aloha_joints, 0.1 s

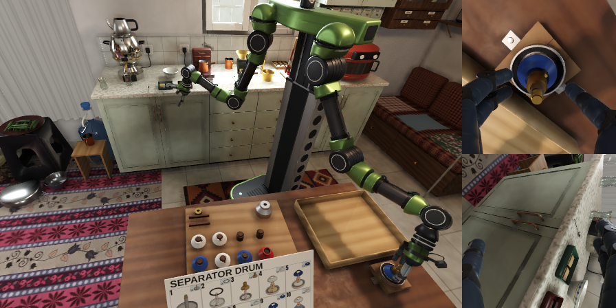R joints 49 11 106 0 -105 0, 445 -647 152, 50 -60 -62, 40 -47 79, 126, tips 0 -75 146, 12 74 147, -12 74 147. L joints 90 33 66 37 -83 113, 145 827 79, 0 0 -100, 92 38 0, 63, tips 0 40 145, 12 -39 147, -12 -40 147. Torso joints 597. Base. Camera 904 835 902, -42 -65 -64, -86 51 6
[1.573, 0.570, 1.156, 0.643, -1.447, 1.970, 0.50, 0.000, 0.040, 0.145, 0.012, -0.039, 0.147, -0.012, -0.040, 0.147, 0.862, 0.189, 1.858, -0.007, -1.840, 0.004, 1.00, 0.000, -0.075, 0.146, 0.012, 0.074, 0.147, -0.012, 0.074, 0.147, 0.597, 0.000, 0.000, 0.000]

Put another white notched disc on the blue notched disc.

[1.523, 0.517, 1.368, 0.629, -1.562, 2.084, 0.51, 0.000, 0.041, 0.145, 0.012, -0.040, 0.147, -0.012, -0.041, 0.147, 0.862, 0.190, 1.857, -0.008, -1.839, 0.004, 1.00, 0.000, -0.075, 0.146, 0.012, 0.074, 0.147, -0.012, 0.074, 0.147, 0.597, 0.000, 0.000, 0.000]
